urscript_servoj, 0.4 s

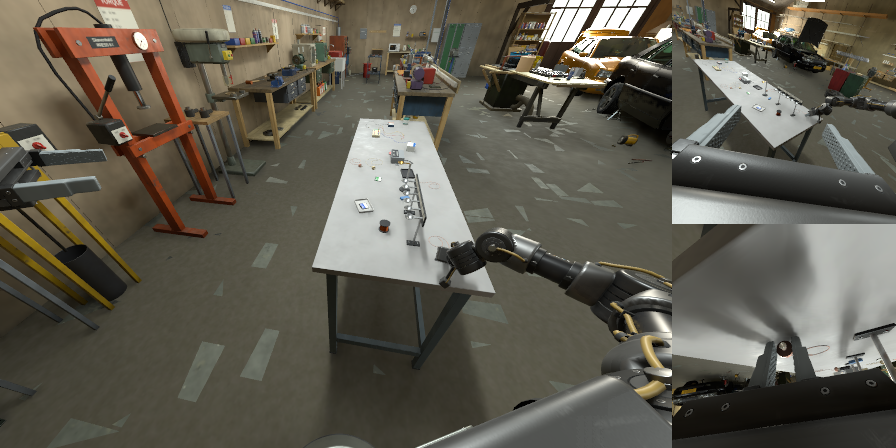R joints 34 64 -47 102 -54 -59 -44, 534 -546 16, 52 -42 -74, 63 78 0, 21. L joints 66 59 -25 101 -58 32 -101, 556 272 459, 33 -93 -15, -94 -33 0, 110. Torso joints 780. Base. Camera 132 -22 625, 74 -20 -65, -26 -97 0
servoj([0.5865, 1.1227, -0.8133, 1.7870, -0.9483, -1.0266, -0.7728]) # right
rq_move(206) # right
servoj([1.1501, 1.0274, -0.4444, 1.7664, -1.0038, 0.5659, -1.7600]) # left
rq_move(0) # left
set_torso([0.780])
set_base([0.000, 0.000, 0.0000])

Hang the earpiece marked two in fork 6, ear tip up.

servoj([0.6152, 1.1424, -0.7539, 1.8533, -1.1105, -0.9980, -0.5983]) # right
rq_move(212) # right
set_base([0.000, 0.000, -0.0001])
